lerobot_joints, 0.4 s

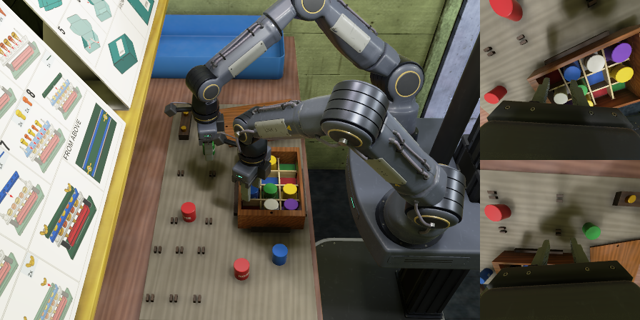R joints -13 53 8 73 -28 64 25, 561 -64 115, 0 0 -100, 14 -99 0, 41. L joints -14 41 11 101 -34 51 18, 444 59 98, 0 0 -100, -50 -87 0, 41. Torso joints 509. Base. Camera 454 840 1050, 2 -68 -73, -100 -2 0
{"right_j1.pos": -13.0, "right_j2.pos": 52.5, "right_j3.pos": 7.8, "right_j4.pos": 72.8, "right_j5.pos": -28.0, "right_j6.pos": 64.4, "right_j7.pos": 24.7, "right_grip.pos": 37, "left_j1.pos": -13.9, "left_j2.pos": 41.2, "left_j3.pos": 11.1, "left_j4.pos": 101.5, "left_j5.pos": -34.0, "left_j6.pos": 51.3, "left_j7.pos": 17.6, "left_grip.pos": 37, "t1.pos": 509.1, "forward.pos": 0.0, "left.pos": 0.0, "turn_left.pos": 0.0}

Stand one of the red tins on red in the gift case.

{"right_j1.pos": -22.7, "right_j2.pos": 67.5, "right_j3.pos": 8.0, "right_j4.pos": 51.9, "right_j5.pos": -26.5, "right_j6.pos": 72.1, "right_j7.pos": 29.3, "right_grip.pos": 37, "left_j1.pos": -0.8, "left_j2.pos": 34.6, "left_j3.pos": 9.5, "left_j4.pos": 104.0, "left_j5.pos": -33.8, "left_j6.pos": 50.2, "left_j7.pos": 2.8, "left_grip.pos": 37, "t1.pos": 509.1, "forward.pos": 0.0, "left.pos": -0.1, "turn_left.pos": 0.0}
